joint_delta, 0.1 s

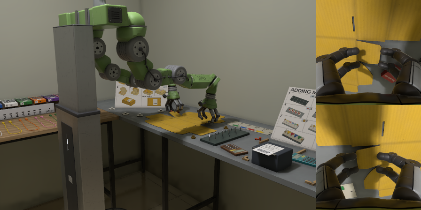R joints -1 31 49 4 40 -102 -58, 643 -153 29, 0 14 -99, 1 99 14, 42, tips 18 -32 131, 18 25 129, -18 25 129, -18 -31 131. L joints -2 34 24 38 48 -118 -48, 645 147 28, 0 -14 -99, 0 99 -14, 43, tips 18 33 131, 18 -26 129, -18 -26 129, -18 32 131. Torso joints 693. Base. Camera -642 -1294 510, 61 77 -22, 78 -62 -1

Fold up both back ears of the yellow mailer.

R470507512492468483542501t500502500i500502500m500502500r500504499 L470494520504474475538499t500497499i500498500m500498500r500496499 B500500500
